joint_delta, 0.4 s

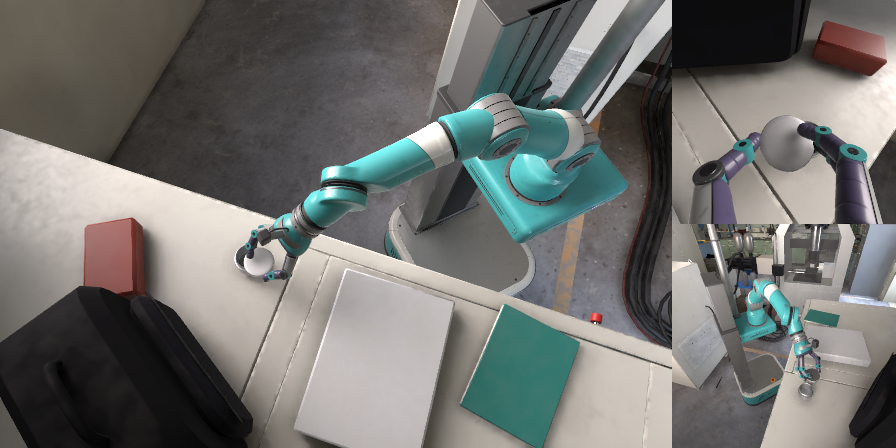R joints 93 45 57 -6 36 67, 34 -662 89, -1 -74 -68, -99 -10 12, 42, tips 0 -29 122, 10 20 121, -10 35 123. Torso joints 493. Camera 332 -645 909, -35 16 -92, 43 90 -1

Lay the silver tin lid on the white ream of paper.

R420426617365456705485t500510498i500500500m500484498
